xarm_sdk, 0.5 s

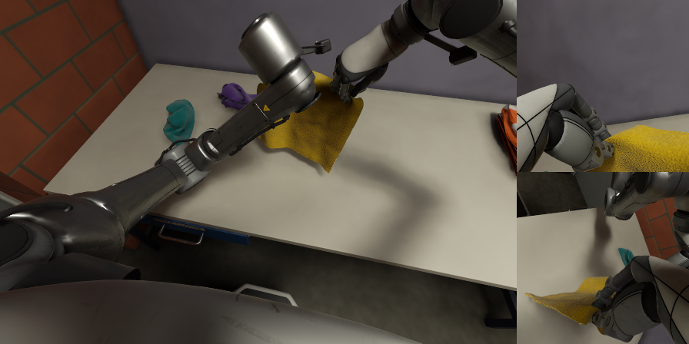R 592 -108 1135, 44 -14 -89, -26 93 -27, 0, tips 18 49 132, 27 64 136, 5 60 135, -11 54 132. L 649 68 1136, 44 -14 -89, -85 -40 -35, 1, tips 18 -45 133, 20 -61 136, 6 -63 136, -11 -55 131. Base. Head 12 55. Camera 127 14 1437, 56 12 -82, 21 -98 0
right.set_servo_cartesian([592.1, -107.6, 1135.3, -163.1, 21.8, -157.8])
right.set_gripper_position(0)
right.move_thumb(18.5, 49.2, 132.2)
right.move_index(26.6, 63.6, 136.2)
right.move_middle(5.4, 59.8, 135.1)
right.move_ring(-10.9, 53.9, 131.6)
left.set_servo_cartesian([648.6, 68.5, 1135.6, -158.4, -16.9, -71.2])
left.set_gripper_position(6)
left.move_thumb(17.8, -45.1, 132.8)
left.move_index(20.3, -61.2, 135.6)
left.move_middle(6.2, -63.0, 136.5)
left.move_ring(-11.0, -54.5, 131.2)
base.move(0.0, 0.0, 0.0)
head.move(11.9, 55.1)

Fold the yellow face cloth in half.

right.set_servo_cartesian([607.9, -145.8, 1137.0, -162.1, 21.6, -155.1])
right.move_thumb(21.5, 74.1, 119.0)
right.move_index(21.6, 41.4, 126.7)
right.move_middle(5.5, 51.0, 130.8)
right.move_ring(-10.9, 53.8, 131.6)
left.set_servo_cartesian([660.4, 32.1, 1136.7, -157.7, -17.3, -69.6])
left.set_gripper_position(0)
left.move_thumb(20.8, -73.1, 118.6)
left.move_index(21.0, -41.0, 127.4)
left.move_middle(5.7, -50.1, 130.1)
left.move_ring(-11.0, -54.1, 131.1)
head.move(11.8, 55.1)
